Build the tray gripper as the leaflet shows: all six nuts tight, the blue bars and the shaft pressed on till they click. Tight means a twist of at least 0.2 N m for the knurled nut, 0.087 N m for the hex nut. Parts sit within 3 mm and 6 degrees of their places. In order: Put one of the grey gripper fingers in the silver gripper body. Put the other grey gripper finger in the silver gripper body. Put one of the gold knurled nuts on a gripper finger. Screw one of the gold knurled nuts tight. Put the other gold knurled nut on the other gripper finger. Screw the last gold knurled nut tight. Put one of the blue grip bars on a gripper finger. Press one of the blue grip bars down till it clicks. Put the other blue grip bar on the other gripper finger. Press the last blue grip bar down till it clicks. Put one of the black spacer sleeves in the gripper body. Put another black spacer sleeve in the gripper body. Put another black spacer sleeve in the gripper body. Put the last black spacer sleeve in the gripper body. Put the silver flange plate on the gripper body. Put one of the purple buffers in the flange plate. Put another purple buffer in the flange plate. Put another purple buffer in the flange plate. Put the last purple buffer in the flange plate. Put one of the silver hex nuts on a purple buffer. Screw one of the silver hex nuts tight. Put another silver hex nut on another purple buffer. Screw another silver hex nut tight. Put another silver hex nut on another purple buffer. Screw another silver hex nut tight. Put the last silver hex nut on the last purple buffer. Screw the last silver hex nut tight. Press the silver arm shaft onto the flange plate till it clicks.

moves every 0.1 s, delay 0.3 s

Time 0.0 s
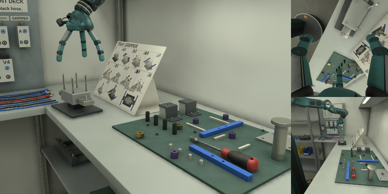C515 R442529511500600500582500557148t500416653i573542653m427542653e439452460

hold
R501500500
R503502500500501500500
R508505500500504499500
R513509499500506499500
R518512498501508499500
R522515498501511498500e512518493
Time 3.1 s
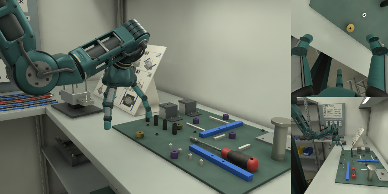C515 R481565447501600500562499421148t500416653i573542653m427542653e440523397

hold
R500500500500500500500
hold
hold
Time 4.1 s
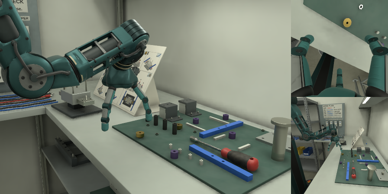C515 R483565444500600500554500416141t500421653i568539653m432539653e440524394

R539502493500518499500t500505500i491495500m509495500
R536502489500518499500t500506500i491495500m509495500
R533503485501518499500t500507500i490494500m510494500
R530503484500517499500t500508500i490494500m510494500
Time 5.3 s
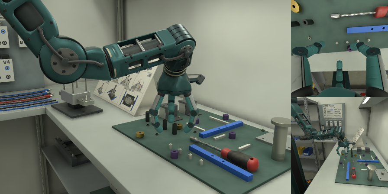C515 R519567435499600500498500400070t500450653i534520653m466520653e457516394

Rt500513499i494497499m506497499
Rt500513499i495497499m505497499
Ri497498499m503498499
Rt500509496i485491493m515491493
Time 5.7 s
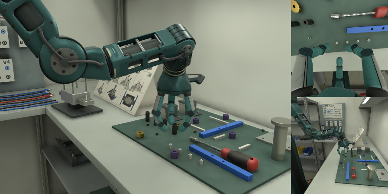C515 R519567435500600500498500400040t500464653i521512653m479512653e457516394

Rt500502500i499500500m501500500
Rt500502501
hold
Rt500499500i501500500m499500500
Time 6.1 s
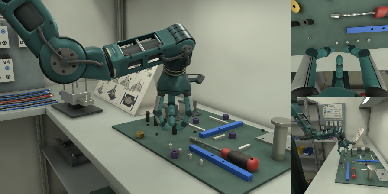C515 R519567435500600500498500400021t500478651i515509651m485508651e457516394

Rt500511495i485491492m515492492
Rt500501501i501501501m499501501
Rt500500501
hold
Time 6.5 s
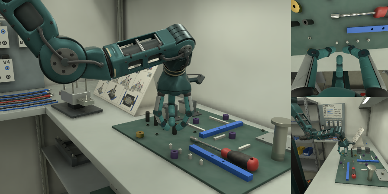C515 R519567435500600500498500400022t500479652i516509652m484509652e457516394

hold
R499506502500499500500
R499514504500497499500
R498520506500495499500
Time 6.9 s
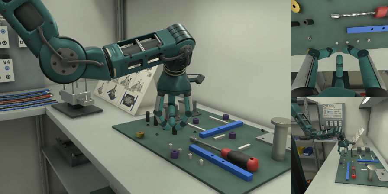C515 R519567435500600500498500400020t500481652i515509652m485509652e457516394

R498523506500495500500
R499523504500497500500
R500521502
R500516501
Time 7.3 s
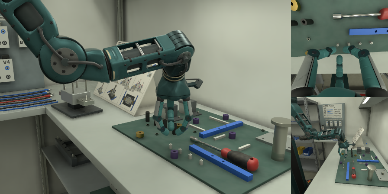C515 R518572436500600500502500400022t500481652i517510653m483510653e457516395

R500511500
R500506500
hold
hold
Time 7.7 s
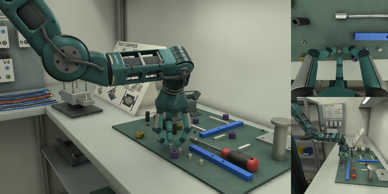C515 R518581438500600500505500400022t500481652i517510653m483510653e458516396

hold
Rt500504501i495497500m505497500
hold
Rt500505500
Rt500506500i495497500m505497500
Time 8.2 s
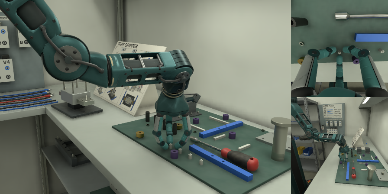C515 R518582438500600500505500400022t500481652i517510653m483510653e458515396

Rt500506500i495497500m505497500
Rt500505500i495497500m505497500
Rt500502499i498499499m502499499
Rt500513493i483490489m517490489
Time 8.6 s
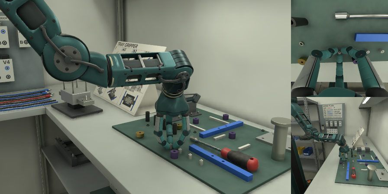C515 R518582438500600500505500400009t500487653i511506653m489506653e458516396

Rt500524484i470483474m530483474
Rt500532477i462478462m538478462
hold
Rt500530478i463479464m537479464
hold
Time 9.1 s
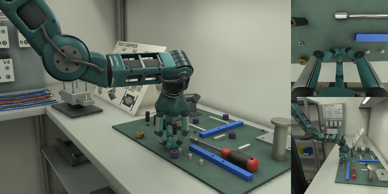C515 R518582438500600500505500400003t500490652i508505653m491505653e458516396

hold
hold
R500498500
hold
R501497500
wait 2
R496497497
R491497494
R485498490
R480498487
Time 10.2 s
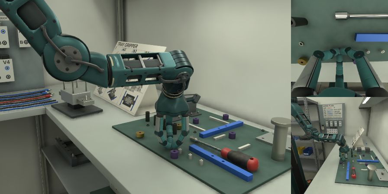C515 R518582438500600500505500400002t500491652i508505652m492505652e458516396

R476498485
R476498485
R477498486
R478498487
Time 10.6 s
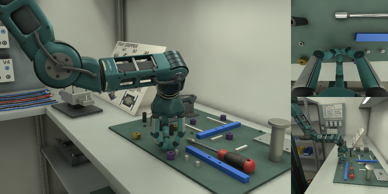C515 R514582435501600500505500400002t500491652i508505652m492504652e452519393

R477498487
R477498486
R477498486
R478498486
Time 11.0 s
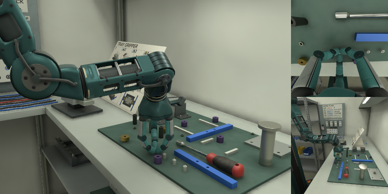C515 R505582430501600500505500400002t500491652i508505652m492504652e443524389

R481498488
R485498491
R491498495
hold
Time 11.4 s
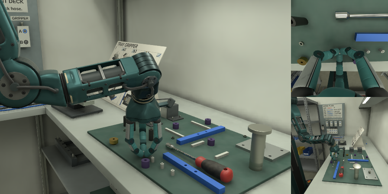C515 R497582425501600500505500400002t500491652i508505652m492504652e435527385

hold
Rt500523485i470483475m529484476
Rt500508495i488493493m511494493
Rt500499500i501500500m499500500
Rt500499500
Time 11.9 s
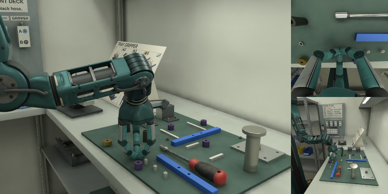C515 R494582422501600500505500400002t500491652i508505652m492505652e431527384

Rt500499500i501501500m499501500
Rt500499499i501501499m499501499
Rt500495500i504502499m495503500
Rt500492500i506504499m493504500
hold
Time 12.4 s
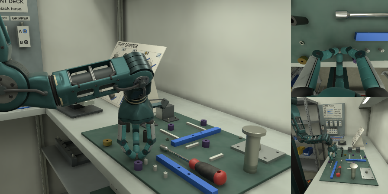C515 R494582422501600500505500400008t500488652i511507653m491505652e431527384

Rt500497500i503502500
hold
hold
hold
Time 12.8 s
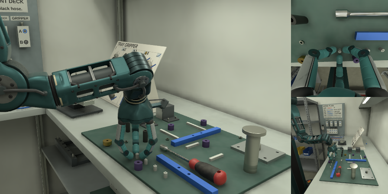C515 R493582422500600500505500400021t500480652i517510652m484509652e431527384

hold
hold
R500501500
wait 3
R500491500t500494500i505503500m494503500
R500482500t500488500i510506500m490506500
R500473500t500484500i514508500m485508500
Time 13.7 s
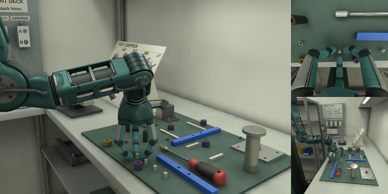C515 R493582422500600500505500400022t500481652i517510652m484509652e431527384

R500467499t500482500i516509500m484509500
R503460492500505500500t500483500i516509500m484509500
R507457485500510500500
R509455480500513500500m493504500
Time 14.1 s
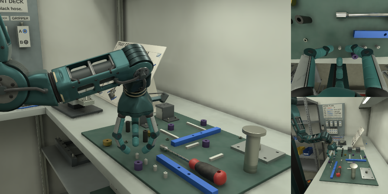C515 R493576422501600500505500400042t500470652i525514652m475514652e432527384

R510454479500514501500
R510455479500514501500
R509459481499513501500
R507468485499510500500
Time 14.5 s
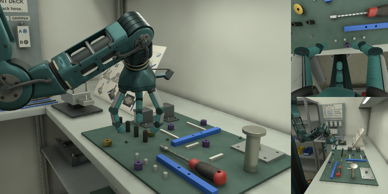C515 R495558417501600500493501400075t500454652i540523652m460523652e435527384

R505478490499507500500
R502489495
hold
hold
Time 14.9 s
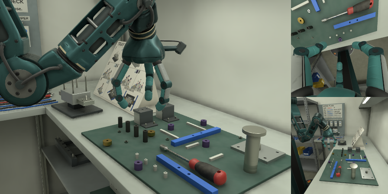C515 R499542409501600500475500403077t500453652i540523652m459524652e443524383

R500500500
hold
B500500504
B500500511
B500500520
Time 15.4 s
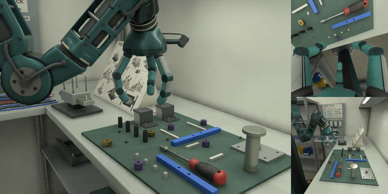C515 R499539408501600500473500404077t500453652i540523652m459524652e445524383

R500500501 B500500529
B500500537
R499500501 B500500545
R499500501 B500500552
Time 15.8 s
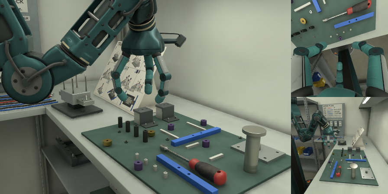C515 R498539411501600500476500403077t500453652i540523652m459524652e444524384

B500500558
B500500564
B500500569
B500500575
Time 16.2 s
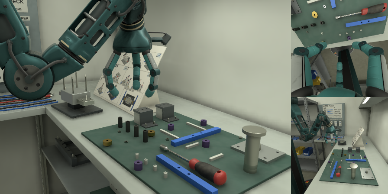C515 R491539425501600500490500401077t500453652i540523652m459524652e442524390

B500500579
B500500582
B500500584
B500500587
